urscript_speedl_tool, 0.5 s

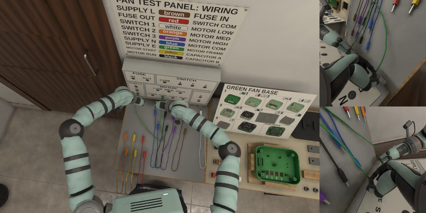R 7 1089 429, 7 87 49, -99 0 14, 0, tips 15 33 91, 16 43 92, 5 37 62. L -135 1097 448, -27 87 42, -93 -35 13, 0, tips 15 -32 91, 16 -44 93, 5 -37 62. Base. Camera 1146, 0 93 36, 100 0 0

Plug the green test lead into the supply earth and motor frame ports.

speedl(in_tool([-0.013, 0.000, 0.012, 0.00, 0.00, 0.00]), a=5) # right
rq_move(255) # right
set_thumb([0.008, 0.034, -0.028]) # right
set_index([0.009, -0.028, -0.027]) # right
set_middle([0.000, 0.000, -0.006]) # right
speedl(in_tool([-0.014, 0.000, 0.009, 0.00, 0.00, 0.00]), a=5) # left
rq_move(255) # left
set_thumb([0.006, -0.033, -0.028]) # left
set_index([0.008, 0.032, -0.031]) # left
set_middle([0.000, 0.000, -0.009]) # left
set_base([0.000, 0.000, 0.000])
